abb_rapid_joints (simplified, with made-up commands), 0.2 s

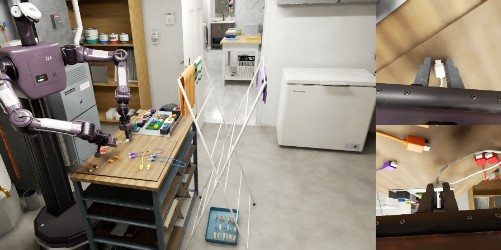R joints 46 13 -68 58 -60 7 8, 459 98 74, -19 72 -67, -96 -29 -4, 15. L joints 82 45 -129 94 -47 -12 -151, 417 272 27, 2 5 -100, 94 -34 0, 25. Torso joints 874. Base. Camera 1542 -879 848, -46 78 -43, 87 49 -4
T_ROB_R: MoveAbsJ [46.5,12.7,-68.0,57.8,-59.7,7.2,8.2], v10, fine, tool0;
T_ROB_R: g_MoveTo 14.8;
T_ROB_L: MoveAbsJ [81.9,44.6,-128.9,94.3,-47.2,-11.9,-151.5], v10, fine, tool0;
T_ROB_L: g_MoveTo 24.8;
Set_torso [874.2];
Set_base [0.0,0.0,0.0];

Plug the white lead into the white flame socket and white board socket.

T_ROB_R: MoveAbsJ [46.5,12.6,-68.0,57.6,-59.7,7.2,8.2], v10, fine, tool0;
T_ROB_R: g_MoveTo 0.0;
T_ROB_L: MoveAbsJ [79.3,36.0,-128.1,94.7,-57.6,-26.2,-139.2], v200, fine, tool0;
Set_base [0.0,-0.1,0.0];
